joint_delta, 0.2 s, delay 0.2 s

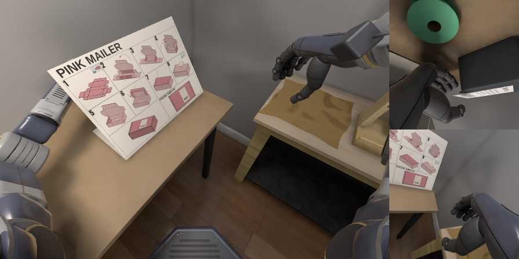R joints 48 85 -27 119 78 -115 37, 402 -198 1058, 17 5 -98, 94 29 17, 50, tips 15 14 124, 21 79 125, 4 79 125, -12 80 122, -28 82 109. L joints 40 72 -67 45 114 -56 137, 749 234 876, 80 -59 11, 12 33 93, 38, tips 15 -21 125, 21 -73 125, 4 -73 125, -13 -74 122, -28 -76 109. Torso joints 429. Base. Head 0 52. Camera 109 0 1283, 61 0 -79, 0 -100 0

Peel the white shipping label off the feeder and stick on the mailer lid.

R500500500500500500501501t500500500i500500500m500500500r500500500l500500500 L454510513445503502485499t500500500i500500500m500500500r500500500l500500500 B500500500
